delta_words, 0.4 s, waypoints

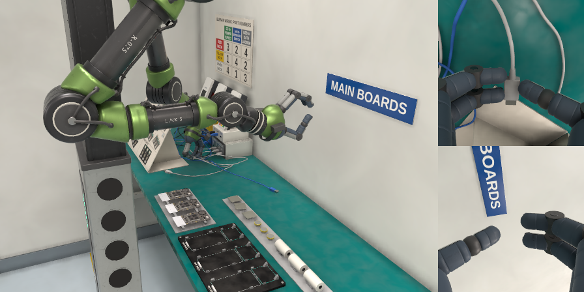R 236 295 973, 92 -20 35, -18 -98 -7, 21, tips 0 -20 129, 12 18 131, -12 19 131. L -112 704 1583, 0 100 1, -52 1 -85, 12, tips 0 16 129, 12 -13 131, -12 -13 131. Base. Camera 1557, 0 38 93, 100 0 0

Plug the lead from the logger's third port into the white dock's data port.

R right 0 tipaway 0 open 1t500499500i500500500m500500500 L right 21 up 40 away 11 tipaway 4 cw 35 tipright 1 close 12t500494497i500505497m500504498 B500500500
